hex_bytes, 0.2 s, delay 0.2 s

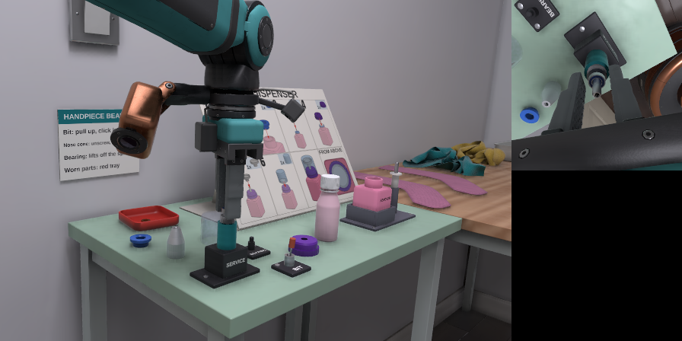R -30 167 604, 0 100 0, 40 0 -92, 26. Camera 267, 1 19 98, 100 -5 0

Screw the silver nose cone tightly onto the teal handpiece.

7FC7FE7D5800800800C42
